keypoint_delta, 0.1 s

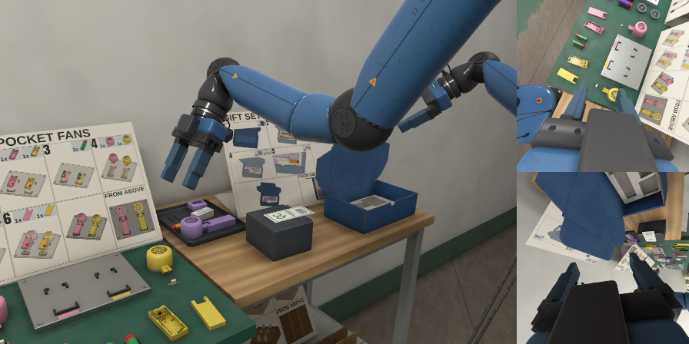R 368 185 1074, -80 57 20, 4 37 -93, 94. L -146 256 746, -37 82 -44, -77 0 64, 53. Base. Camera 468, 1 31 95, 100 -2 0

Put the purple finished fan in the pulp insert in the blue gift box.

R500500499 L500500499 B529498450
